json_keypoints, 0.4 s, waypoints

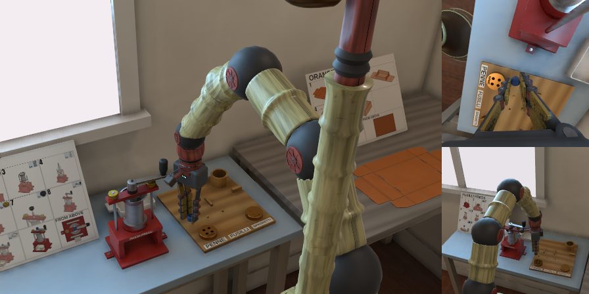R 641 -140 69, 0 0 -100, 99 16 0, 20. Camera -304 641 1118, 61 -57 -55, -67 -74 3
{"arm": {"points": [641.1, -139.6, 189.5, 621.0, -143.0, 69.5, 660.6, -136.7, 69.4]}}

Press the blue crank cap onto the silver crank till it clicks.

{"arm": {"points": [596.3, -97.2, 322.3, 585.2, -96.0, 202.4, 605.4, -97.4, 202.2]}}
